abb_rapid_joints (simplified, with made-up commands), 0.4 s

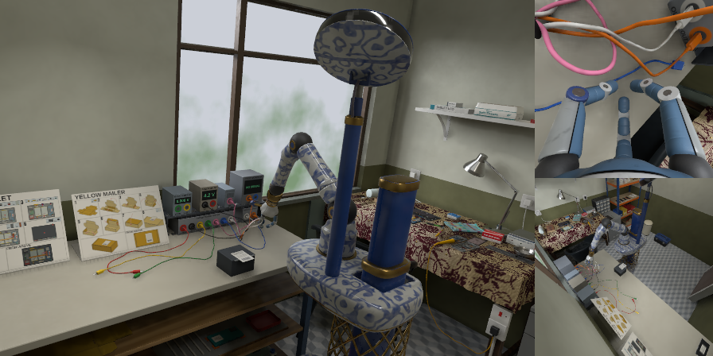R joints -2 46 -11 104 29 8 42, 617 -79 50, 39 -10 -91, 23 -95 20, 21, tips 0 -19 147, 17 9 147, -16 9 146. Torso joints 527. Base. Camera -876 1141 818, 75 -61 -26, -61 -79 9
MoveAbsJ [-1.6,45.7,-10.8,104.1,28.7,7.9,42.0], v10, fine, tool0;
g_MoveTo 21.4;
Set_thumb [0.0,-18.6,146.8];
Set_index [16.8,9.4,146.8];
Set_middle [-15.8,9.2,146.5];
Set_torso [527.1];
Set_base [0.0,0.0,0.0];

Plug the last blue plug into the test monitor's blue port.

MoveAbsJ [2.8,48.5,-5.1,102.9,27.4,4.1,38.3], v60, fine, tool0;
g_MoveTo 7.7;
Set_thumb [0.0,-13.8,145.5];
Set_index [11.2,6.2,145.7];
Set_middle [-11.8,6.8,145.4];
Set_base [0.2,0.0,0.0];
